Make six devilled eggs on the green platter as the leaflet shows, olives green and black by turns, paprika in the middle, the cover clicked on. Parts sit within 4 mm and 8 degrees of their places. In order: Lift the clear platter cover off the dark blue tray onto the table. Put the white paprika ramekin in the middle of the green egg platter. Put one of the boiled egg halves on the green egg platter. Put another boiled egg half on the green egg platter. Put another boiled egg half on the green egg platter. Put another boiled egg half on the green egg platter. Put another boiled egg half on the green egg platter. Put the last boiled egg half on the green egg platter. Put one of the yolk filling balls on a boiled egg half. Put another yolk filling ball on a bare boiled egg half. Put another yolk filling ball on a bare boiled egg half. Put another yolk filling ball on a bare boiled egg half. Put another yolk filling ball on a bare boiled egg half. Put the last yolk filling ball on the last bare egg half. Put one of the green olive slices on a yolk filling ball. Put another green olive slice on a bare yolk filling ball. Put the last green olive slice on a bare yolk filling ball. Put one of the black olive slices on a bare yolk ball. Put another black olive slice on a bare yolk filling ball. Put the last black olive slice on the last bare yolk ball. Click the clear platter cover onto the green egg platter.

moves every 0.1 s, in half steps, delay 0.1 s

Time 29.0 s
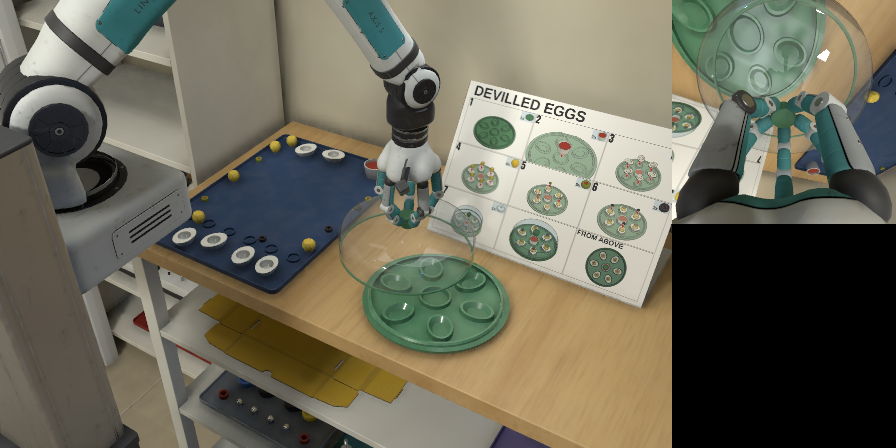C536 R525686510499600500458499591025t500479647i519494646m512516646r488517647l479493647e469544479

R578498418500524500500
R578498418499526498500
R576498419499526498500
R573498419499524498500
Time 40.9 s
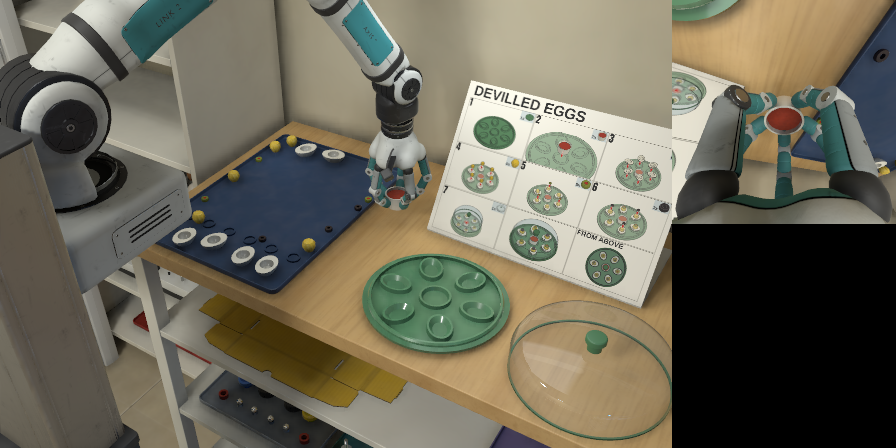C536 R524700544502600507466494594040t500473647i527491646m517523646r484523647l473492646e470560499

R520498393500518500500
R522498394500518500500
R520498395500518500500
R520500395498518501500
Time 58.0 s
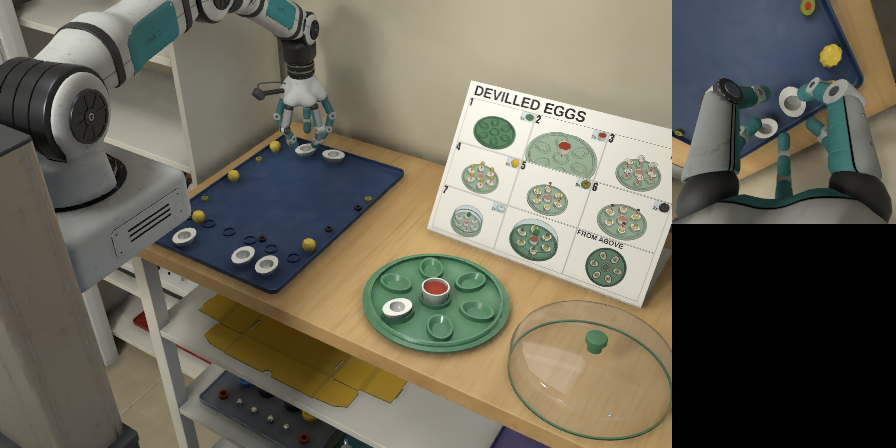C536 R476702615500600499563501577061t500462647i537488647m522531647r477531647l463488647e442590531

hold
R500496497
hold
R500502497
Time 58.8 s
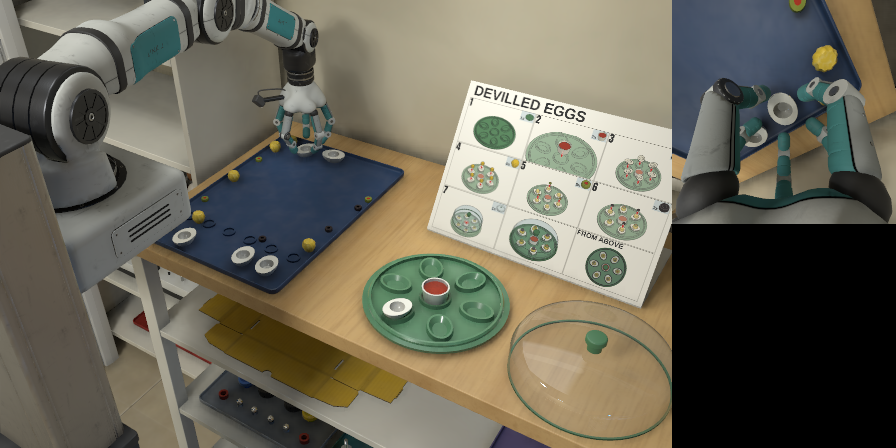C536 R476708617500600499562500579061t500462647i537488647m522531647r477531647l463488647e441599532

R500516497
hold
hold
Rt500503500i498501500m498497500r502498500l502501500
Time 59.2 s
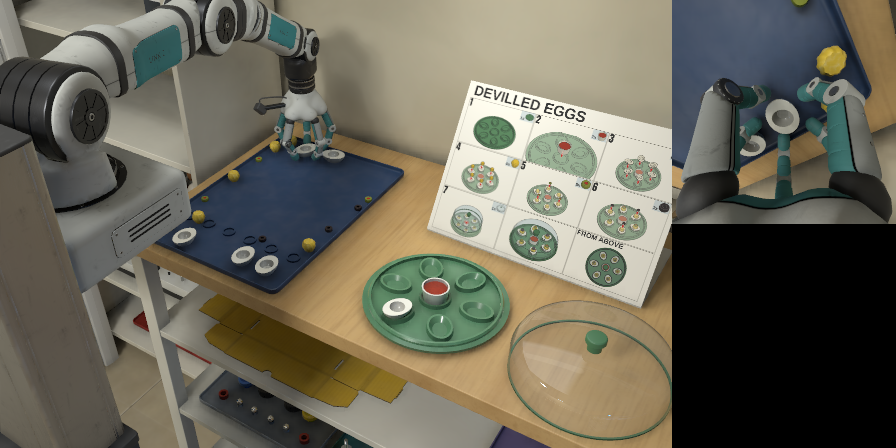C536 R476712617500600500562500579061t500462647i537488647m522531647r477531647l463488647e441604532

Rt500506500i495502500m496495500r504495500l505502500
Rt500506500l505502500
Rt500506500i495502500m496494500r504495500l505502500
Rt500506500i495501500m496494500r504495500l506502500
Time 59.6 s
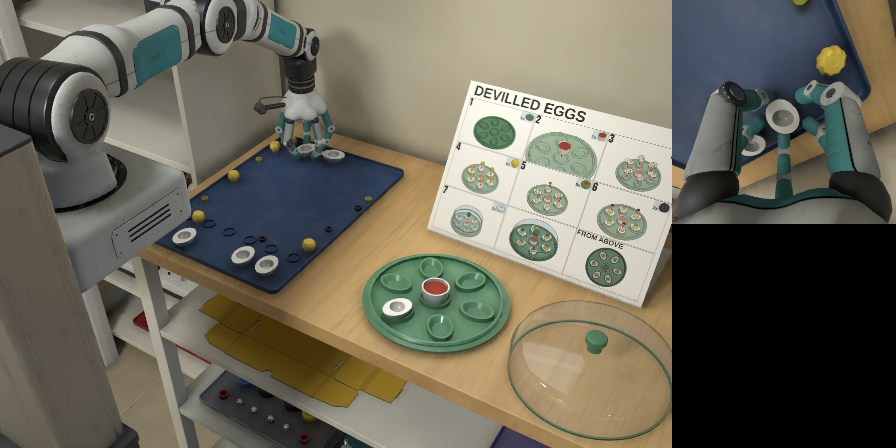C536 R476712617500600500562500579050t500467647i533490647m519527647r481527647l467489647e441604532

Rt500506500i495501500m496494500r504495500l506502500
Rt500501499i495501500m496494499r501499499l506502500
Ri495502500m499498499l506502500
Ri495502500l506502500
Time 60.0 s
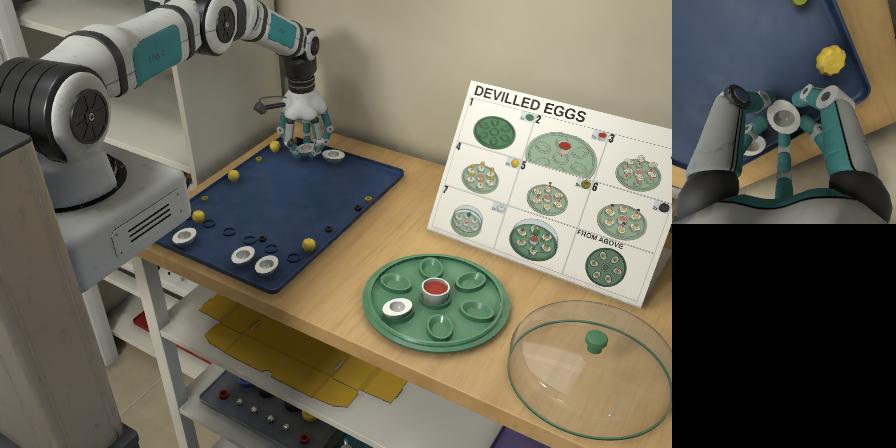C536 R476712617500600500562500579043t500469648i527491647m516522648r482526648l474492647e441604532

Ri494502499l506502499
Rt500504499i496501498m496495498r503495498l504501498
Rt500505498i495501497m495493497r504494497l505501497
hold
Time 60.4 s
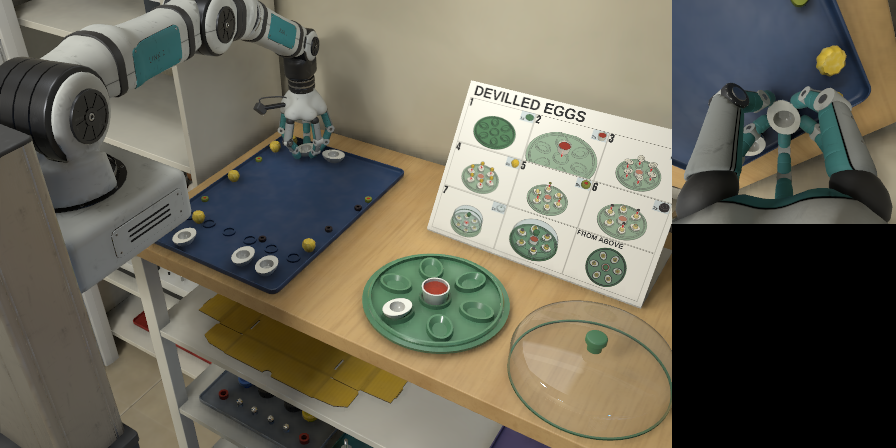C536 R476712617500600500562500579043t500470647i525492647m516522647r482525647l476492647e441604532

Rr504495498
Rm496495498l505502498
Rt500504499
hold
hold
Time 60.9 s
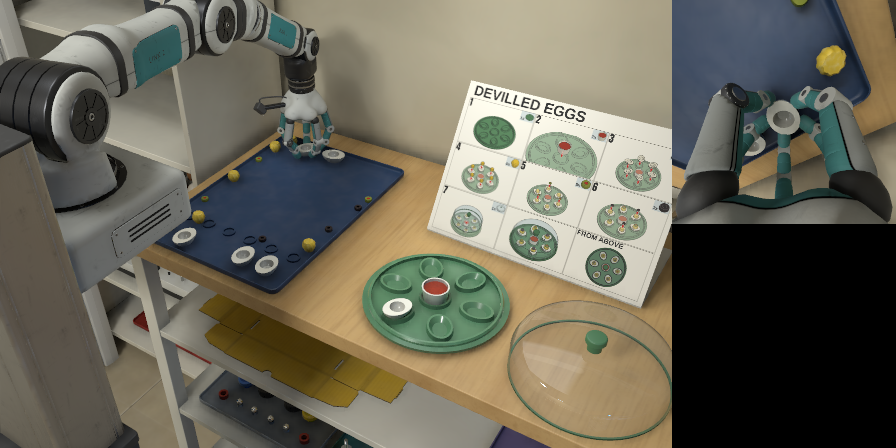C536 R476712617500600500562500579042t500470647i525492646m516521647r482525647l476492647e441604532

hold
R501496494
R502496493
hold
hold
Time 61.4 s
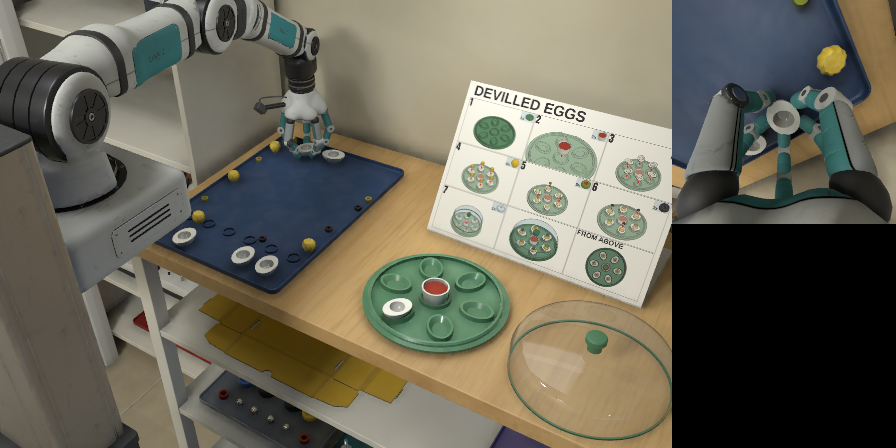C536 R476711617500600500562500579042t500470647i525492646m516521647r482525647l476492647e441603532

hold
R501478494
R504460489
R518448465500496500500
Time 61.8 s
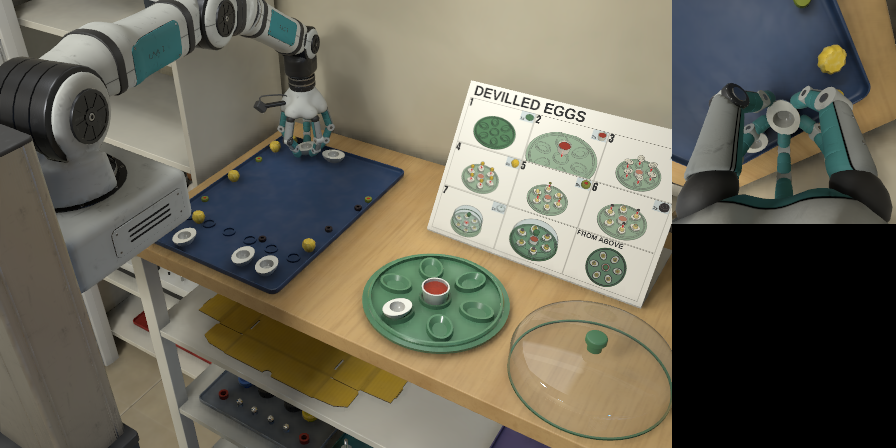C536 R476709616500600500562500579042t500470647i525492646m516521647r482525647l476492647e441601532

R532452435500492500500
R547462415500486500500
R551476404500480500500
R552486400500476500500
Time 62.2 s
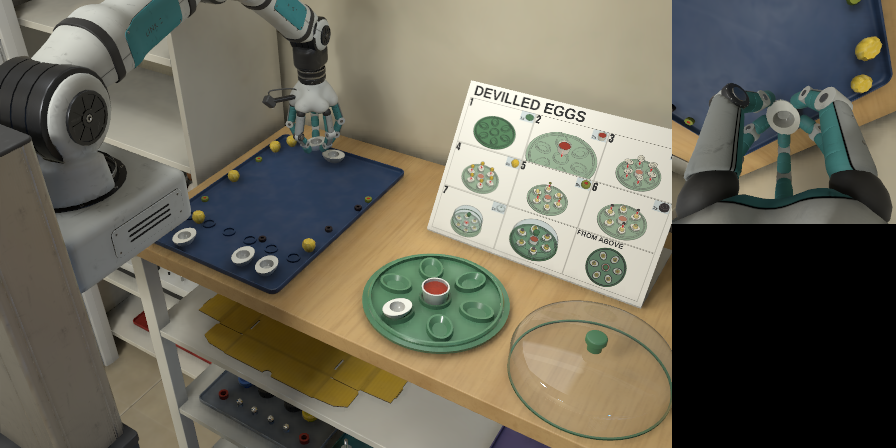C536 R484700602500600500555500583042t500470647i525492646m516521647r482525647l476492647e445581528

R554490399498474501500
R555494400498472501500
R555496400500470500500r504497499
R552496400499470498500
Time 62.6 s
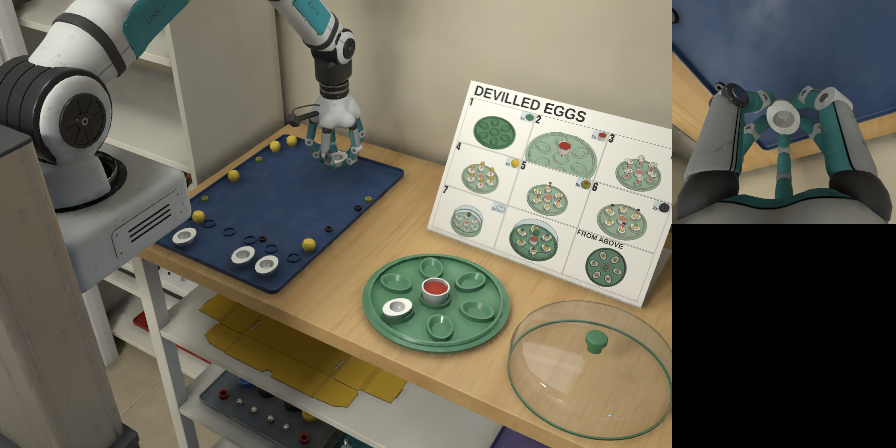C536 R496699581500600501537500593042t500470647i525492646m516521647r482525647l476492647e453568519

R552496400499472498500
R554498402498472501500
R555500400498472501500
R555498400499472498500
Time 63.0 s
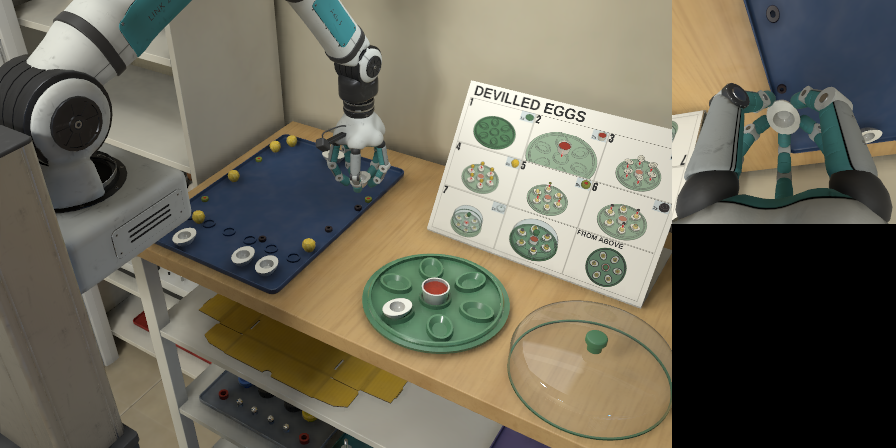C536 R507699559499600500516500599042t500470647i525492646m516521647r483525647l476492647e460561509

R552498400499472498500
R552498400500470500500
R552498400500470500500
R552498400499472498500
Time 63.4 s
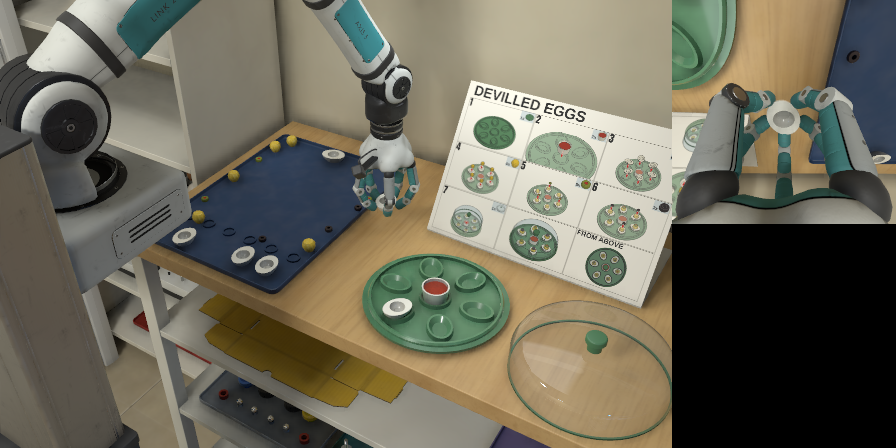C536 R519699537500600501493499600042t500470647i525492646m516521647r483525647l476492647e468557499

R554498402499474498500
R552500403500478500500
R551502404500482500500
R541506420497488500500
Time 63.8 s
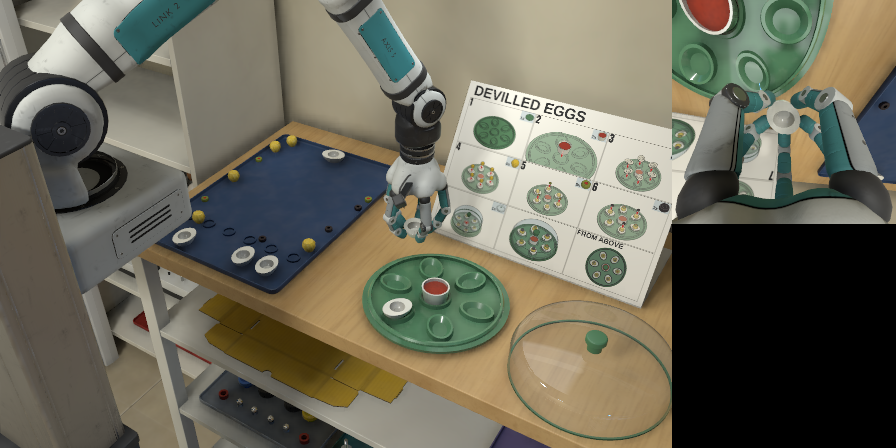C536 R529699518500600501477499597042t500470647i525492646m516521647r483525647l476492647e474556487

R530510442
R514508470
R502502490
hold
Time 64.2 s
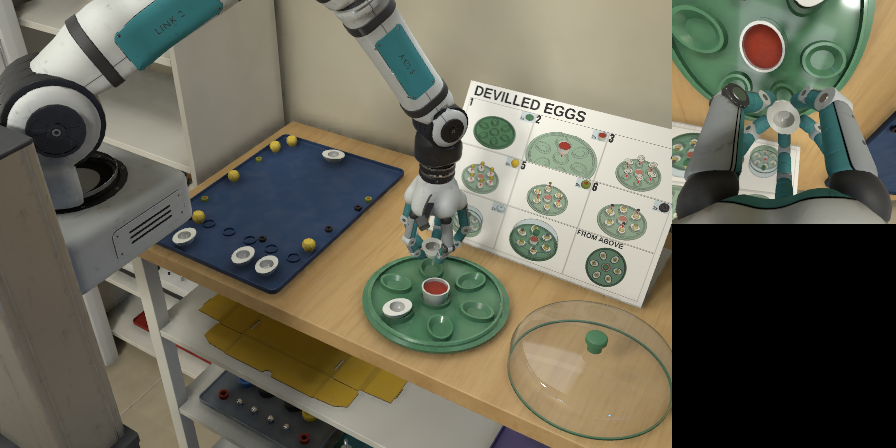C536 R536701505499600500471500596042t500470647i525492646m516521647r483525647l476492647e479557481

hold
hold
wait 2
R498498501
Ri496502499m495496498r504495498
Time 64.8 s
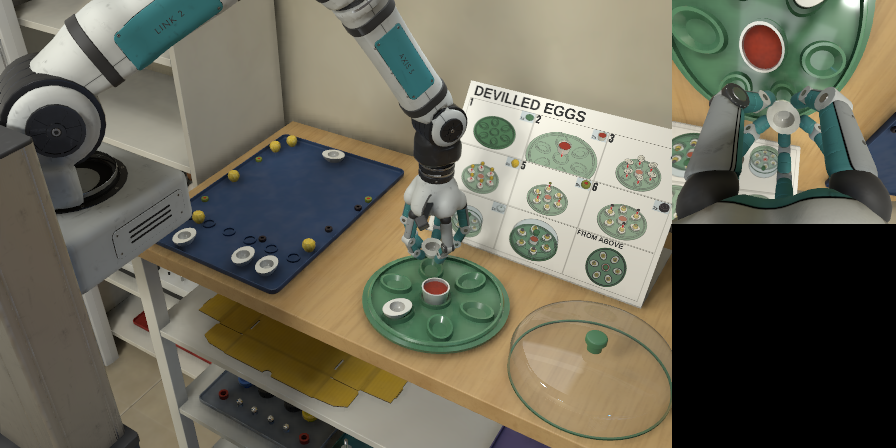C536 R536701505500600500472500596042t500470647i525492646m516521647r483525647l476492647e479557481

hold
hold
R497520500502498499500
R496542498502496499500
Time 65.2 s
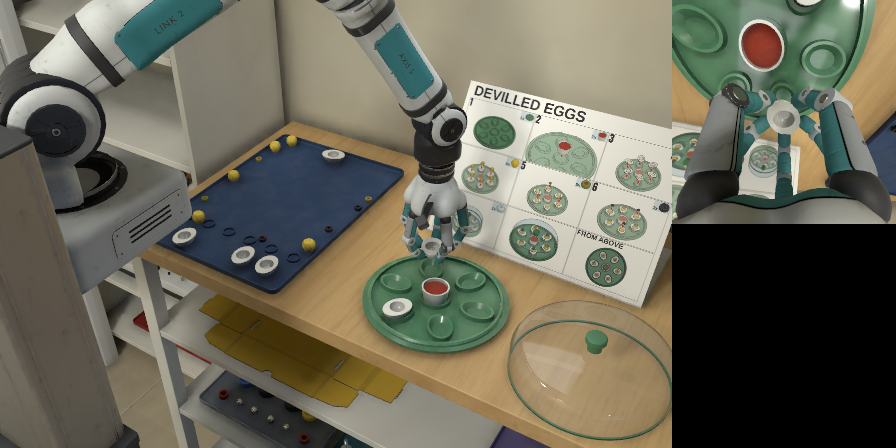C536 R536701506500600500472500596042t500470647i526492647m515522647r482525647l476492647e479557481

R497542497
R499528498t500503499i497501498m496496498r503497498l504501498
R499512498t500501500i499500500m499499500r501499500l501500500
Rt500499500i501500500m500501500r500501500l499500500
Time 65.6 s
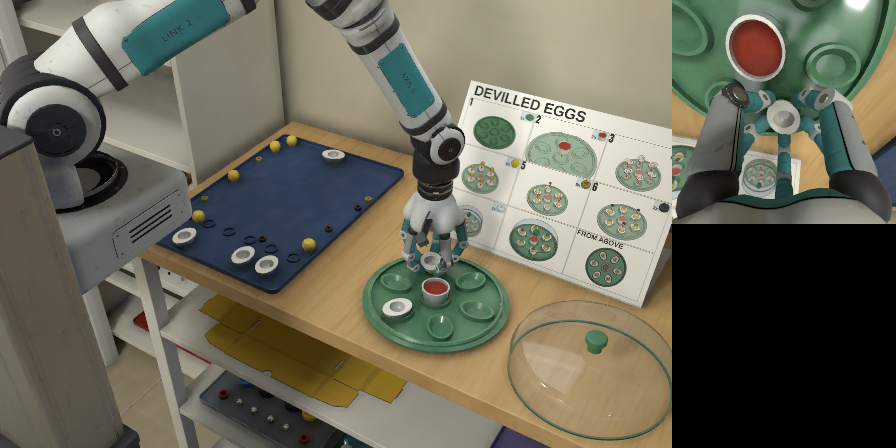C536 R536710505500600500470500595042t500470647i526492647m515522647r482525647l476492647e481563482

hold
Rt500499500i501500500m501501500r500501500l499500500
Rt500499500r499501500l499500500
Rt500497500i503499500m502503500r498502500l497499500
Rt500494500i507497500m504506500r497504500l493497500
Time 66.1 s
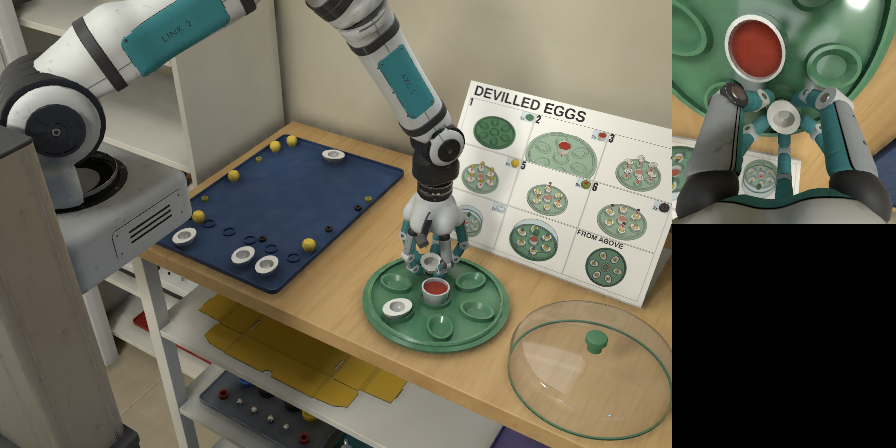C536 R536710505500600500470500595046t500468647i527492647m517523648r481527647l474492647e482564482

Rt500496499m504506499r497503499l493497499
Rt500499499m503504499r499501499
Rt500501500l497499500
Ri500500499
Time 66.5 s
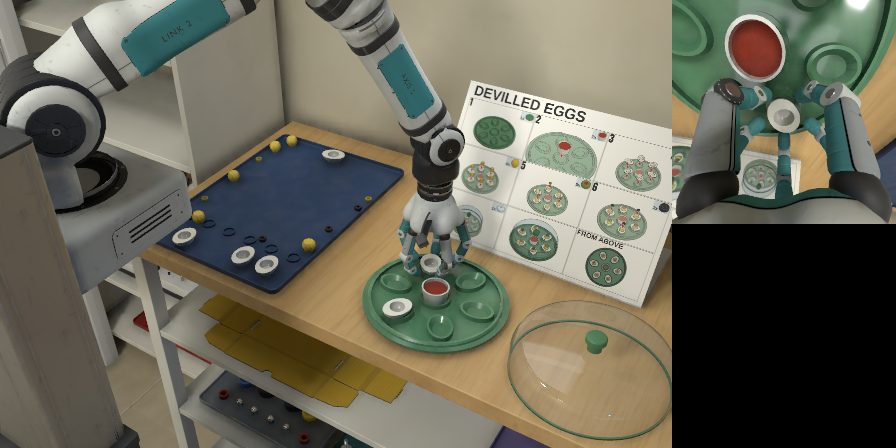C536 R536710505500600500470500595055t500464646i534489647m521529647r479529646l467489646e482564482

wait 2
R496474498
R487452500m500499500
R456444503500504500500
R420450504500510500500
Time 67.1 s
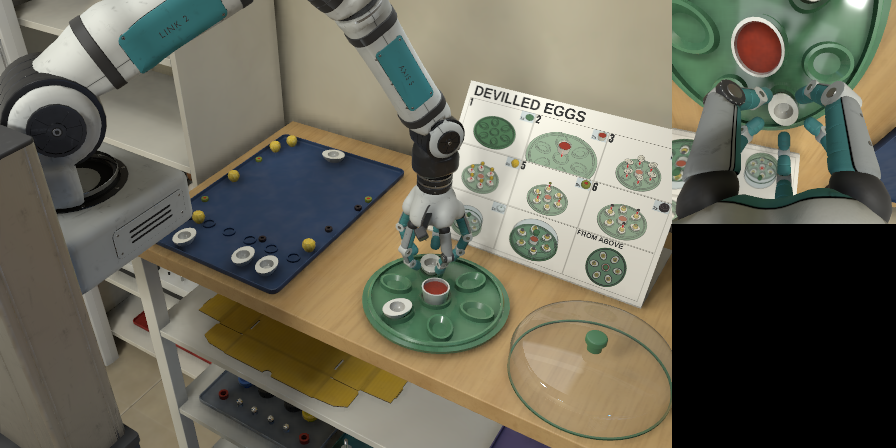C536 R535705506500600500470500595055t500465647i533489646m521529647r479529646l467489647e480559481

R400462504500516500500
R393476505500520503500
R391486506500522503500
R393492505500522500500
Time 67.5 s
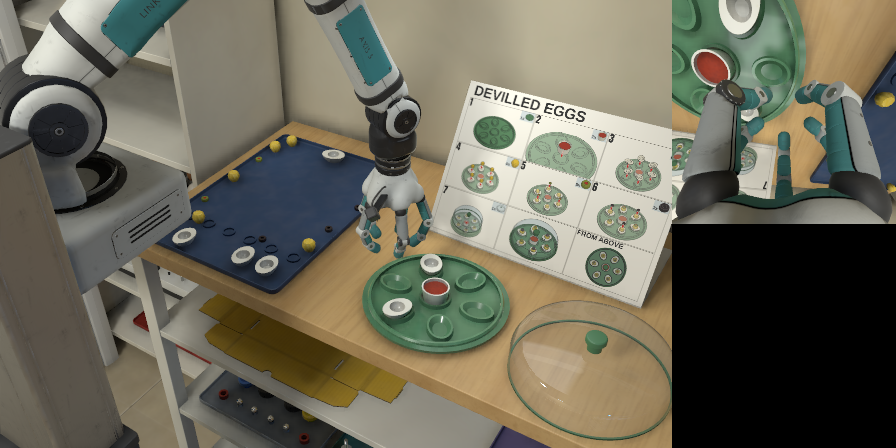C536 R515697507500600500481500598055t500465647i533489646m521528647r479529646l467489647e469546483

R392494504500520500500
R390496505501520502500
R390496505501520502500
R392498504500522503500
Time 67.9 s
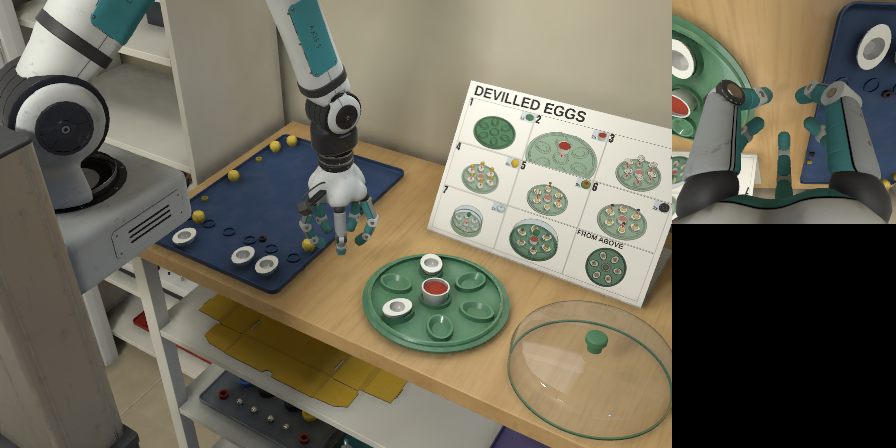C536 R491695509501600500497500600055t500465647i533489646m521528647r479529646l467489647e460538486

R392500504498520501500
R396502505500516500500
R416508505501510502500
R442510501
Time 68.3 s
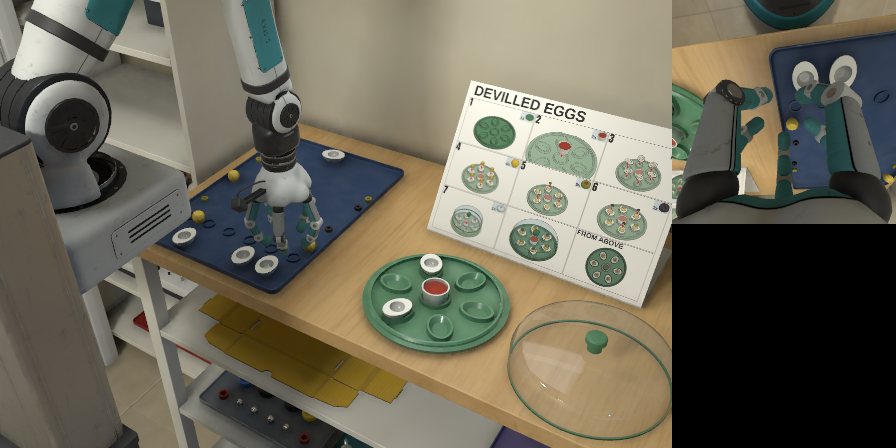C536 R468696510501600500511500599055t500465647i533489646m521528647r479529646l467489647e449534492

R470508499501502502500
hold
hold
hold
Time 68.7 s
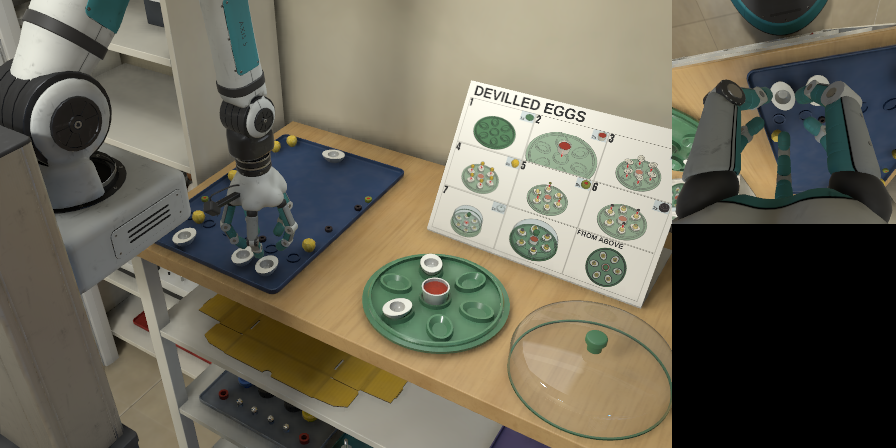C536 R460697511500600500514500599055t500465647i533489646m521528647r479529646l467489647e447535495

hold
hold
R502498499
hold
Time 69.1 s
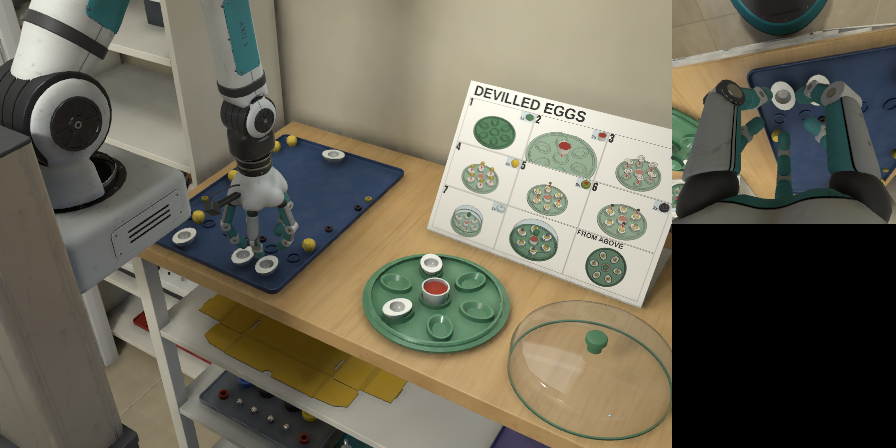C536 R460697511500600500514500599055t500465647i533489646m521528647r479529646l467489647e447535495

hold
R500500497
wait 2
R500512497501500504500
R503526497502500509500
R503536497502498509500
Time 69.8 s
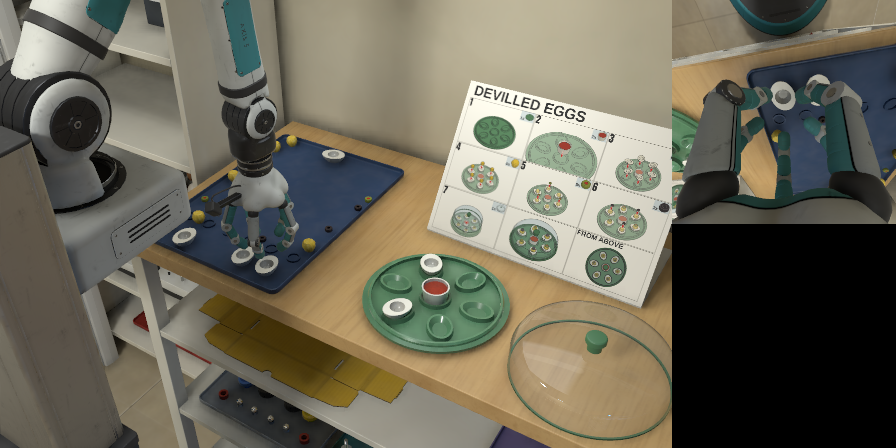C536 R460698511500600500514500599055t500465647i533489646m521528647r479529646l467489647e448536496

R500540497504498507500
R500544497504500507500
R502538499
R500528497
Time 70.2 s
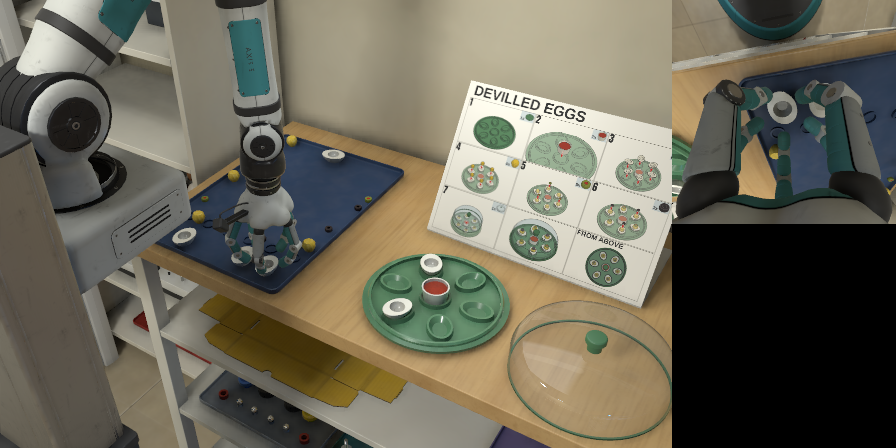C536 R460708511492600502513499599055t500465647i533489646m521528647r479529646l467489647e456544499

R500512497
hold
hold
Rt500502500i499500500m499499500r501499500l502501500
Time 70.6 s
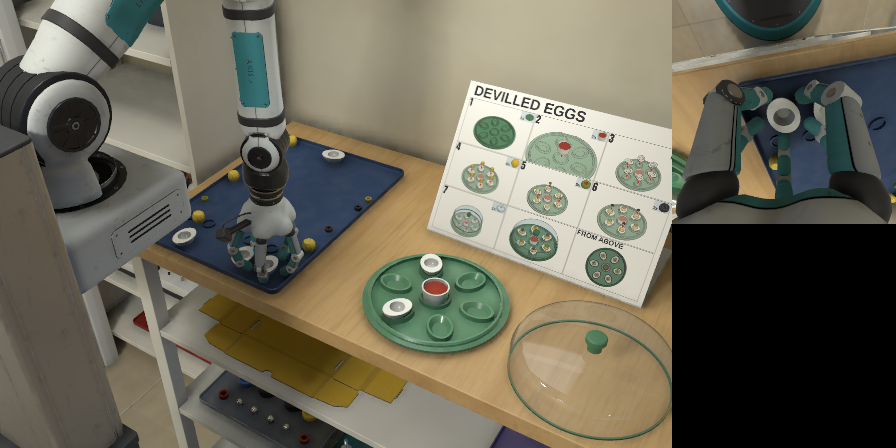C536 R460711511492600502513499599055t500465647i533489646m521528647r479529646l467489647e458548501

R499500498t500506500i496501500m497496500r503496500l505502500
Rl505502500
Rt500506500i496501500m497496500r503496500l505502500
Rt500506500i496502500m497496500r503496500l506502500
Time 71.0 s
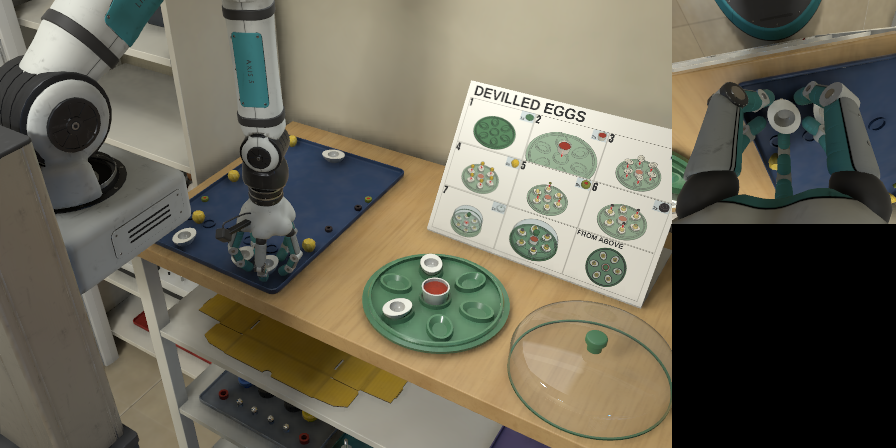C536 R460711511492600502513499599049t500468647i531490646m519526647r480527646l469490647e458548501

Rt500501500i496502501m497496500r500499500l505502500
Rt500500499i496502500m499500499l506502499
Ri498501500m500500499r500500499l506502500
Ri500500499l503501500
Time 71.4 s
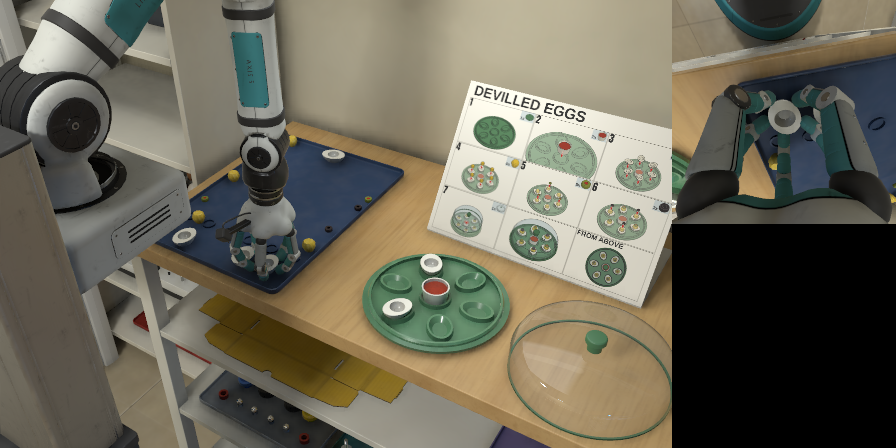C536 R460711511492600503513499599045t500470648i527491647m517524647r481526647l476492647e458548501

Rt500506498i494501498m496494498r504495498l504501498
hold
Ri494502498m495493498
Rm496495498l504501498
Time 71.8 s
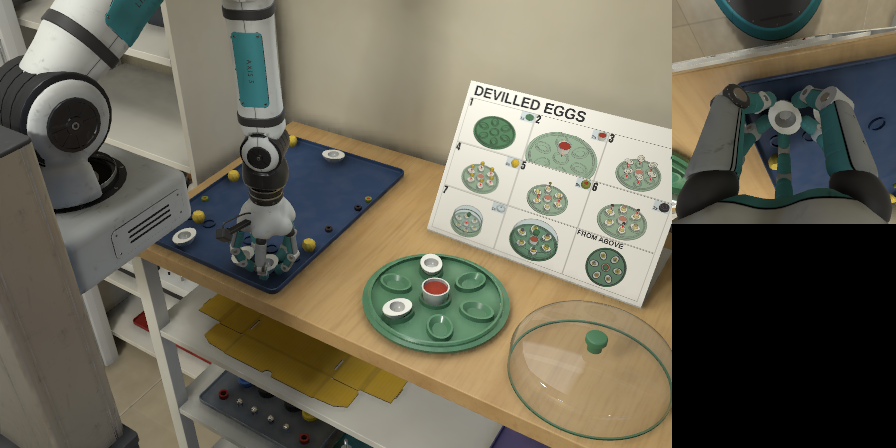C536 R460711511492600502513499599043t500471647i526492647m517523647r482525646l477493647e458548501

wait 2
Rt500504499l504502498
hold
R499498496
hold
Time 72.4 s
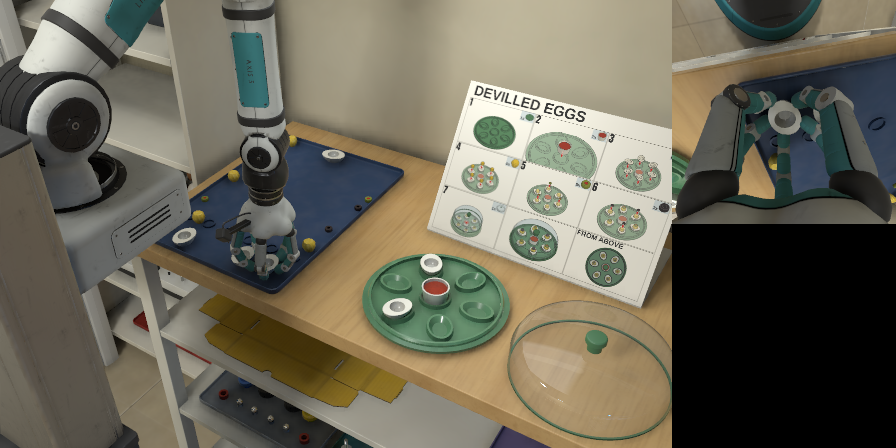C536 R460711511492600502513499599043t500471647i526492647m517523647r481525647l477493647e458548501

hold
R499500498
hold
R500496497
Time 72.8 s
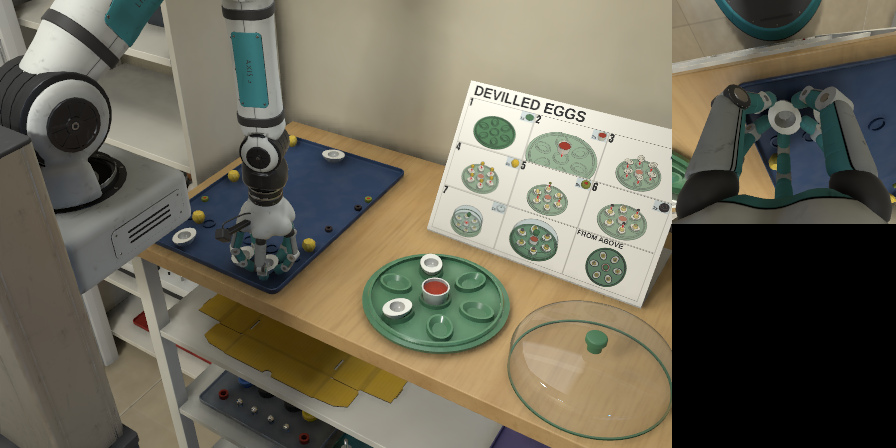C536 R460711511492600502513499599043t500471647i526492647m517523647r481525647l477493647e458548501

R500482497
R503468497
R522462495500502500500
R542462491500504500500
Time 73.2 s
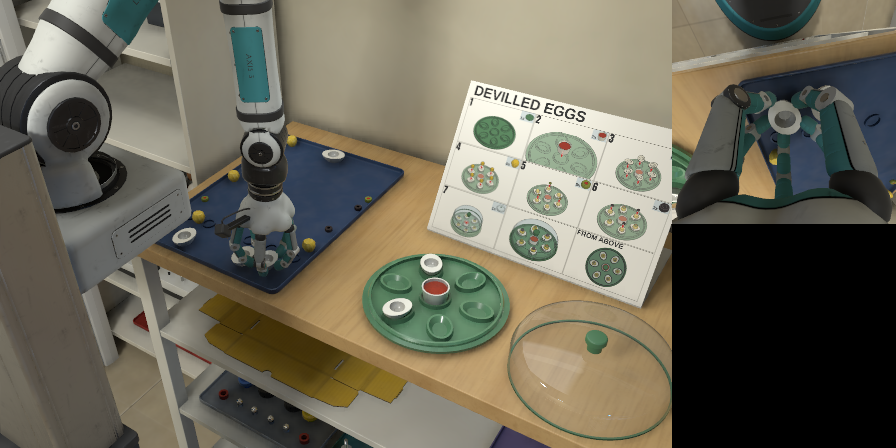C536 R460709511492600503513498599043t500471647i526492647m517523647r481525647l477493647e456545499

R560466487500506500500
R578474485500514500500
R595482484499520498500
R603488483499522498500
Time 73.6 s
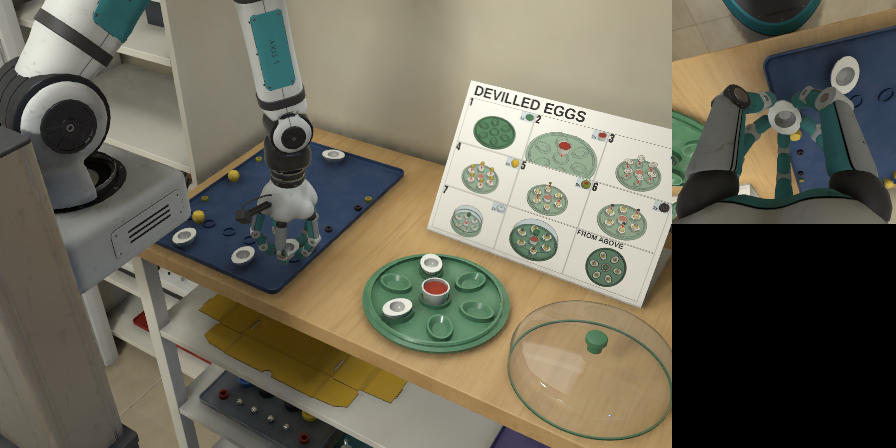C536 R473701508492600503520498598043t500471647i526492647m517523647r481525647l477493647e458540490

R601492482499522498500
R601494482497524497500
R601496482497524497500
R601498484499524498500
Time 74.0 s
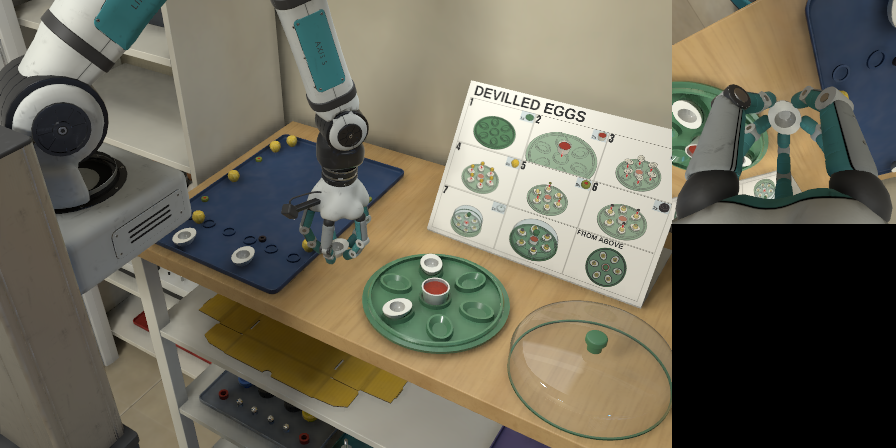C536 R496699505494600503536499593043t500471647i526492647m517523647r481525647l477493647e466542483

R601498484499524498500
R601498484497524497500
R600498483499524496500
R600500483500522497500
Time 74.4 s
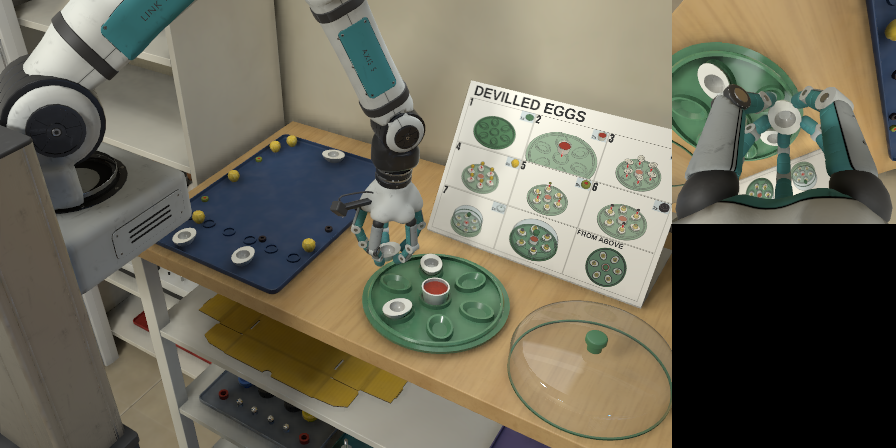C536 R518699501495600503553500585043t500471647i526492647m517523647r481525647l477493647e474549479

R600500483500522497500
R601500484500520497500
R594502485499514498500
R571506488499508498500r505496498l504503498
